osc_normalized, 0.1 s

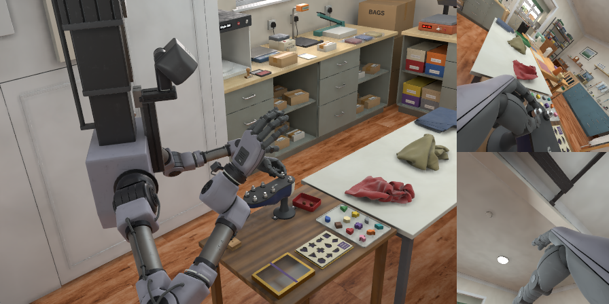R 429 -272 720, 91 40 9, 0 -23 97, 96, tips 15 -12 123, 26 105 124, 5 106 125, -16 106 122, -40 102 103. L 608 400 185, 33 -90 -28, -90 -39 20, 4, tips 13 -34 123, 22 -60 126, 5 -45 63, -12 -43 56, -28 -40 51. Base. Camera 178 -1334 1232, 10 88 -46, 99 -15 -7

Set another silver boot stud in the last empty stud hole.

[0.000, 0.000, 0.000, 0.000, 0.000, 0.000, -1.00, 0.000, 0.000, 0.000, 0.000, 0.000, 0.000, 0.000, 0.000, 0.000, 0.000, 0.000, 0.000, 0.000, 0.000, 0.000, 0.000, 0.000, 0.000, 0.000, 0.000, 0.000, 0.93, -0.006, 0.016, 0.003, 0.000, -0.026, 0.006, 0.000, 0.000, 0.000, 0.000, 0.000, 0.000, 0.000, 0.000, 0.000, 0.000, 0.000, 0.000]
